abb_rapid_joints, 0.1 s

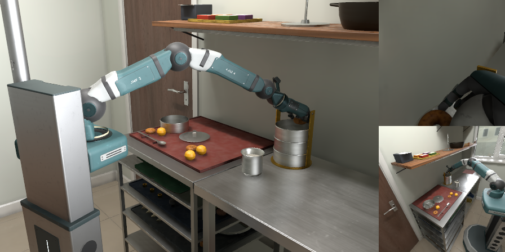R joints 39 58 60 10 65, 722 -486 180, 71 13 -70, 8 -99 -10, 32, tips 15 15 124, 15 77 126, 6 45 62. Torso joints 732. Base. Camera -692 -980 636, 76 57 -32, 59 -80 -2
MoveAbsJ [38.8,58.4,60.0,9.7,64.6], vmax, fine, tool0;
g_MoveTo 31.6;
Set_thumb [14.9,14.5,124.3];
Set_index [15.2,77.3,125.5];
Set_middle [6.1,44.9,62.3];
Set_torso [732.4];
Set_base [0.0,0.0,0.0];

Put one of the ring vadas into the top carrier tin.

MoveAbsJ [38.8,61.2,59.9,6.9,64.6], vmax, fine, tool0;
g_MoveTo 16.7;
Set_thumb [15.4,25.8,123.1];
Set_index [16.1,66.7,124.3];
Set_middle [6.1,45.0,62.3];
